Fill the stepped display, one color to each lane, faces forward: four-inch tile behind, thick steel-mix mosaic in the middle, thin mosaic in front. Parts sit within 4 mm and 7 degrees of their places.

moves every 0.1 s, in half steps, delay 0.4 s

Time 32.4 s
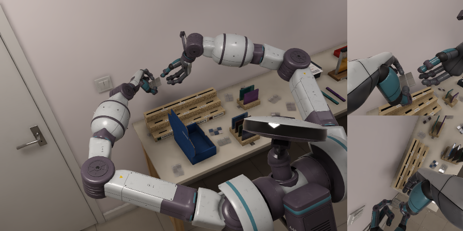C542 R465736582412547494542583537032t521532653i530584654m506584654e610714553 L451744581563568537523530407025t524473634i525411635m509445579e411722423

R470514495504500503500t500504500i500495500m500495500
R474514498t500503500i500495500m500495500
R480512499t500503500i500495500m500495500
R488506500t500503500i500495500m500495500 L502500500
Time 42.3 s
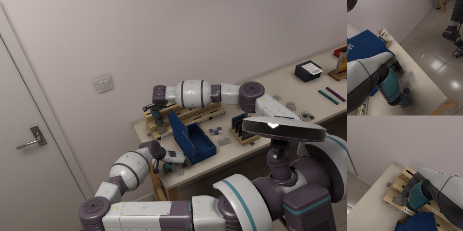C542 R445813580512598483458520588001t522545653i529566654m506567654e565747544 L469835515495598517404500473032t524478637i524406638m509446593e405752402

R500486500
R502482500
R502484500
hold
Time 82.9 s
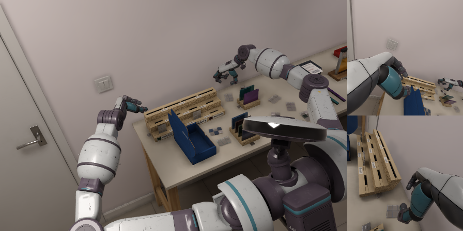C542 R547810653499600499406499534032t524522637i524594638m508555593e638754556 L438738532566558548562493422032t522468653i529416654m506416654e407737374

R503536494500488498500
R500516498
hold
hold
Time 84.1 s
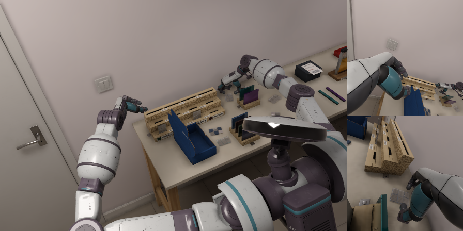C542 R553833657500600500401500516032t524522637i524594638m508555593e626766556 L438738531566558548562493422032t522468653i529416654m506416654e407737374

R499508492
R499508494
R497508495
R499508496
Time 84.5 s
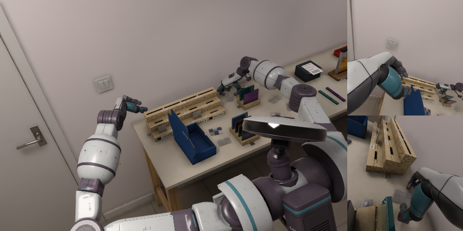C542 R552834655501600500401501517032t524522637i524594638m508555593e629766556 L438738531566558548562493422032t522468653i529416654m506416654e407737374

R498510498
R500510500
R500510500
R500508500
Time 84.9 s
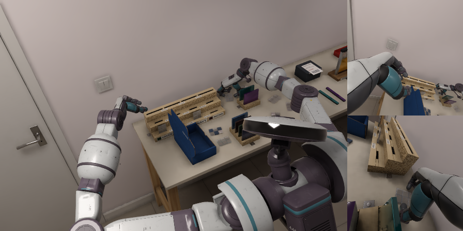C542 R552836654500600500401500517032t524522637i524594638m508555593e630767555 L438738531566558548562493422032t522468653i529416654m506416654e407737374

hold
hold
R500502500t500502497i500499497 L512506516494496497500
R500504500t501505496i501496497 L525512532491494493500
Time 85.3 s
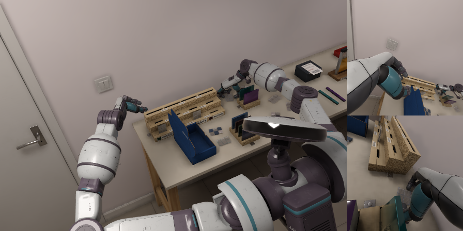C542 R552838653500600500401500517032t524522637i524594638m508555593e630769555 L438738531566558548562493422032t522468653i529416654m506416654e407737374

Ri501495498 L544522555486492488500
R502504502 L555528573480488485500e495466584
Rt500500501i500499500 L562530582476486484500
Ri500498499m500500499 L564530583476486484500
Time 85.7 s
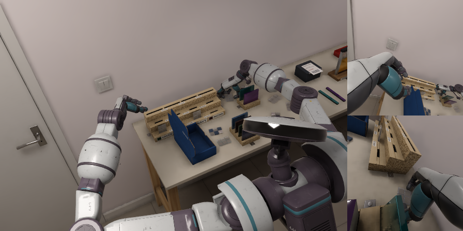C542 R552839653500600500401500517031t524522636i524594637m508555593e630769555 L438738532566558547563491423032t522468653i529416654m506416654e406736375

Rt500502501i501496498m500500496 L564534581476486482500
Rt500503500i501495498 L562532580478486482500e514474607
Rm500500496 L563532579478486482500e520472606
Rt500506498i500493499m500500496 L565530579478486482500e526472607
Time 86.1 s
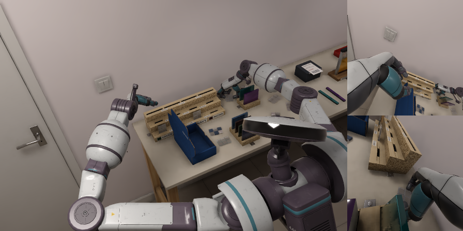C542 R552839653500600500401500517026t524526633i525590635m508555593e630769555 L450744547569557545567474431032t522468653i529416654m506416654e406730393

Ri501493499 L564532581476486484500
Rm500500496 L564530581478486484500
R500498500t500507498i501493498m501500496 L564534581478486482500
R500492500500502500500 L562532580478486482500e547490604
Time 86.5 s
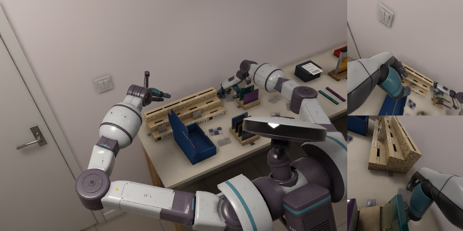C542 R552839653501600500401500517026t524526634i525589635m508555589e630769555 L464751564572555542568453444032t522468653i529416654m506416654e408725416

R500478500500504502500m500500496 L563532579476486482500e553490603
R500460500499508506500 L563528575478486484500e556496598
R500436498496516510500m500501497 L561532562478488484500e552508585
R499418494496522514500 L557532547480488485500
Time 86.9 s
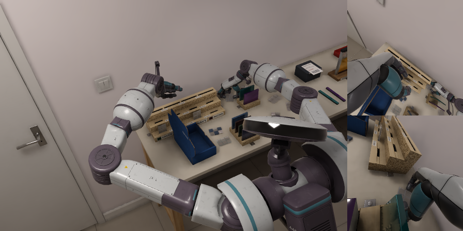C542 R552839653500600500401500517025t524526634i525588635m508555584e630769555 L478758581575552540566436461032t522468653i529416654m506416654e416722440

R492404487496524516500 L544524531486490488500
R489400482496524516500e564464494 L528518514491492493500
R485394479496526516500e559456495 L511506506496496497500
R485396477494526515500e554458492
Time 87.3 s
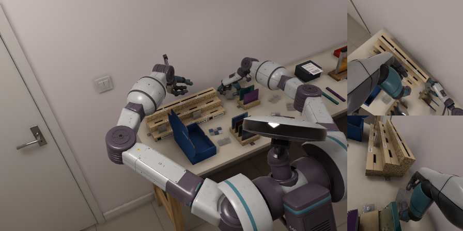C542 R552831653497600499403497524025t524526634i525588635m509555580e636766555 L492765597578550538559422480032t522468653i529416654m506416654e428722461

R485398479494524515500e546462489
R485396481496524516500e542462488
R485396481496524516500e536458491
R485400479496526516500e534456491
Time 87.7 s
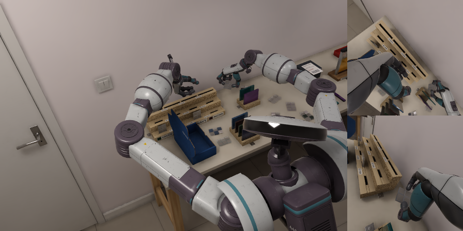C542 R549809650485599498410488542025t524526634i525588635m509556579e650758554 L499769602579548538555417489032t522468653i529416654m506416654e433724469

R484406475496526516500 Le502492500
R477416468495526517500
R464446456495528517500
R452478442493530517500
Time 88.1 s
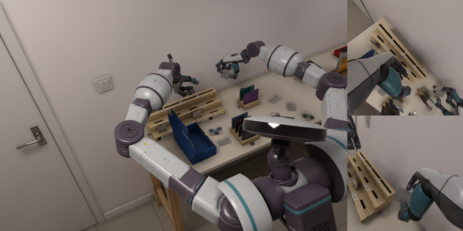C542 R545786646474596498421480558025t524526634i525588635m509556579e659749552 L499769602579548538555417489032t522468653i529416654m506416654e433724469

R443494435493530519500
R440500432495530519500
R440508430495530517500
R440512430495528517500
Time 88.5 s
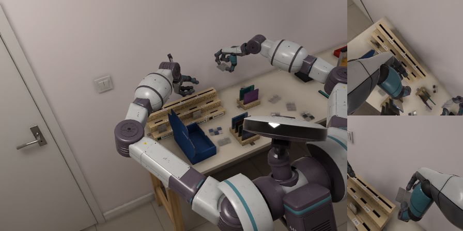C542 R539768639462593501438474574025t524526634i525588635m509556579e666740549 L499768602579548538555417489032t522468653i529416654m506416654e433723469

R440528432496522514500e480522509
R441544436497514508500 L500500500
R451544448497508504500
R467530465499504504500
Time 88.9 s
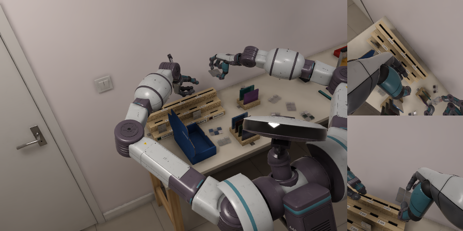C542 R526768624451587507460470587025t524526634i525588635m509556579e668740548 L499769602579548538555417489032t522468653i529416654m506416654e433723469

R485516481500502502500
hold
hold
hold
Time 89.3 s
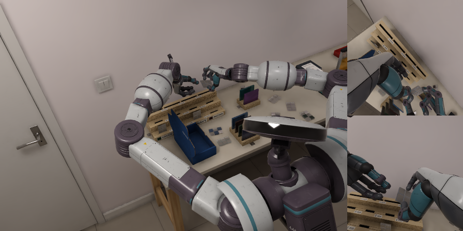C542 R513775610446583511473470591025t524526634i525588635m509556579e663746550 L499768602579548539555417489032t522468653i529416654m506416654e433723469

L515510496503496494500t500499500i500501500m500501500
L527520496505492493500t500496500i500504500m500504500
L530520501505490495500
L527514508503494494500t500496500i500504500m500504500
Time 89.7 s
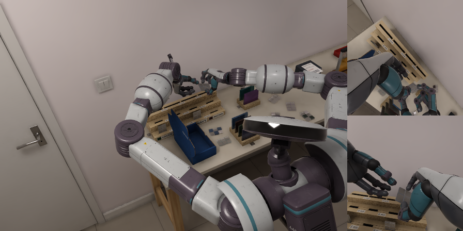C542 R512777608445583511474470592025t524526634i525588635m509556579e662748551 L499768602579548539555417489032t522468653i529416654m506416654e433723469

L524514512t500497500i500504500m500504500
L518512513500498500500t500497500i500504500m500504500
L511506508t499497500i500505500m500504500
Lt499497500i500505500m500504500
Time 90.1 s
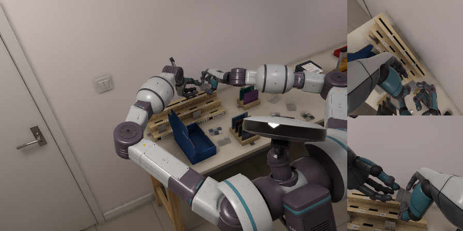C542 R511777608445583511474470592025t524526634i525588635m509556579e662748551 L503771602579544544553416490026t522465653i529419654m506419654e432725468

Lt500497500i500505500m500504500
Lt500496500i500505500m500504500
Lt500496500i500505500m500505500
Lt500496500i500505500m500505500
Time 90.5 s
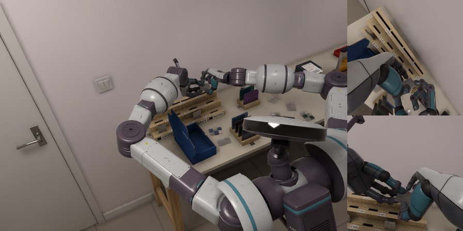C542 R511777608445583511474470592025t524526634i525588635m509556579e662748551 L508774604578543545552415490018t522461653i529423655m506423654e434726471

Lt500496500i500505500m500505500
Lt500496500m500499500
Lt500497499i500502499m500501499
Lt501491497i500506497m500503498
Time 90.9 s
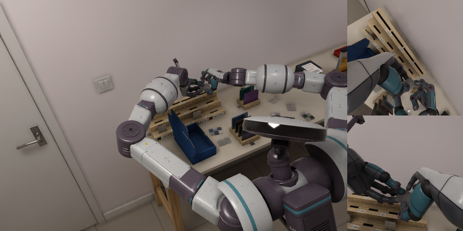C542 R511777608445583511474470592025t524526634i525588635m509556579e662748551 L507773604578543545552415490008t521457653i529429655m506428654e434726471

Lt502485495i500510496m500506498
Lt502485495i500511496m500505498
Lt501485495i500511496m500506498
hold
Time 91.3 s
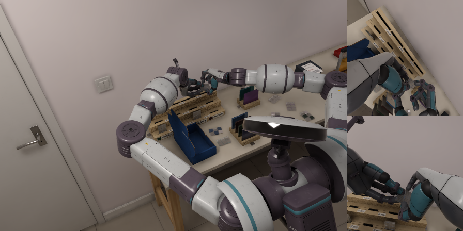C542 R511777608445583511474470592025t524526634i525588635m509556579e662748551 L507773604578543545552415490004t521455653i529432655m506430654e434726471

hold
Rt501503499i501496499
Rt501500500i500499500
Rt500499500i500501500
hold
Rt500498500i500502500
Rt500498500i500502500
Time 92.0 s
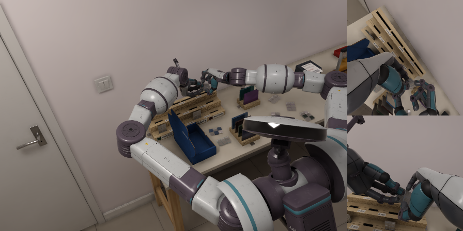C542 R511777608445583511474470592025t524526634i525588635m509556579e662748551 L507774604578543545552415490002t522454653i530433655m505431654e434726471

Rt499495504i499505503m500500501
Rt500497503m500499506
Rm500498509
Rm500498509
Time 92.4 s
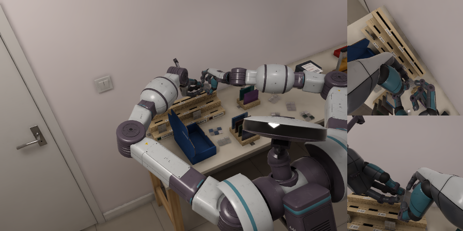C542 R511777608445583511474470592027t524525634i525589635m509556579e662748551 L507774604578543545552415490002t522454653i530433655m505432654e434726471

Rm499500507
Rm499501505
R504498501
R508494501m500500502
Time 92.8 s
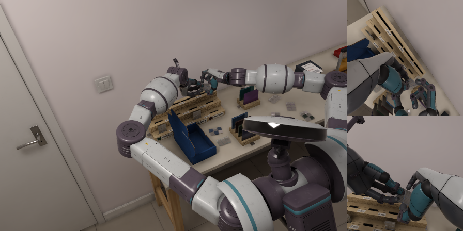C542 R511777608445583511474470592032t524521637i524594638m509555584e662748551 L507773604578543545552415490002t522454653i530433655m505432654e434726471

R521492505
R539490510e530488488
R545492513 L498498498
R540494514 L493494495e493494491
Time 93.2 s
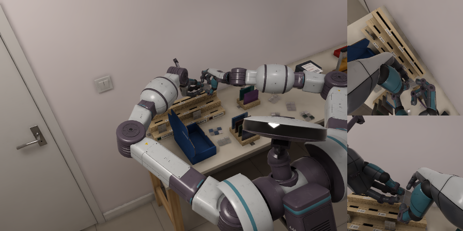C542 R512777608445583511474470592032t524521637i524594638m508555592e662748550 L507774604578543545552415490002t522454653i530433655m505432654e434726471

R527498510 L479488489e488492484
L463480480e480492471
L457478475e477496468
L463480478e482496475
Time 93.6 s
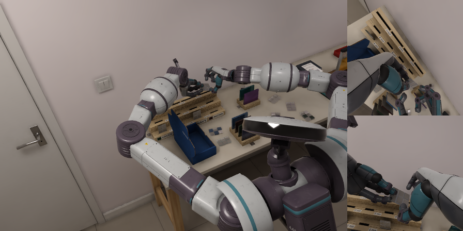C542 R519775610445583511474470592032t524522637i524594638m508554593e668746548 L507773604578543545552415490002t522454653i530433655m505432654e434726471

L478484486e489492482
L491496495
hold
hold
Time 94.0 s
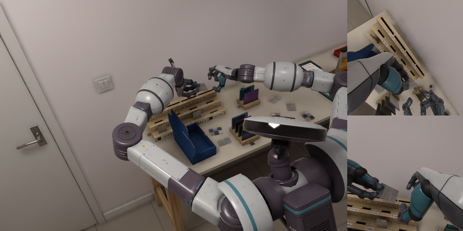C542 R522775611445583511473470592032t524522637i524594638m508554593e670747547 L501770600578543545552415490002t522454653i530433655m505432654e430725465

hold
Le502486498
L502498498e507466497
Le511446494
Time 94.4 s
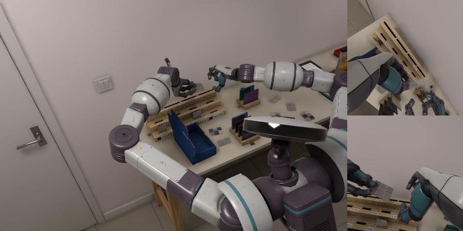C542 R522775611445583511474470592032t524522637i524594638m508554593e670746547 L498768598578543545552415490002t522454653i530433655m505432654e429724463

Le515440494
Le519440497
Le521442497
L500498502e523444497
